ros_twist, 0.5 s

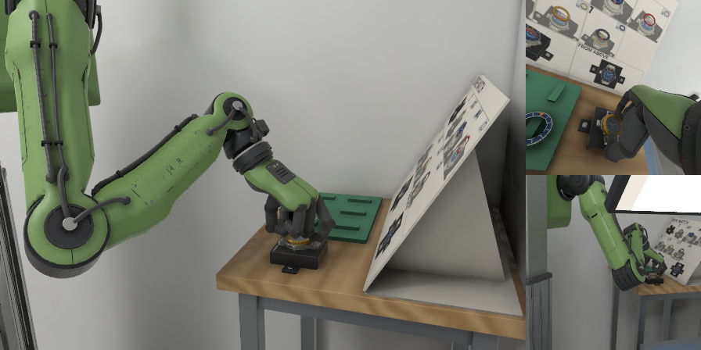R 377 -329 29, 11 6 -99, 50 -87 0, 22, tips 14 21 107, 18 72 107, 7 45 63, -10 43 56. Base. Camera 58 -939 331, 38 89 -27, 92 -40 -3

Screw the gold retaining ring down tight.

twist: {linear: {x: 0.000, y: 0.000, z: 0.001}, angular: {x: 0.00, y: 0.00, z: 0.00}}
gripper: {position: 0.029}
thumb: {thumb_x: 0.000, thumb_y: -0.013, thumb_z: 0.000}
index: {index_x: -0.002, index_y: 0.015, index_z: 0.000}
middle: {middle_x: 0.000, middle_y: -0.002, middle_z: 0.010}
ring: {ring_x: 0.000, ring_y: -0.002, ring_z: 0.008}
cmd_vel: {linear: {x: 0.000, y: 0.000}, angular: {z: 0.000}}
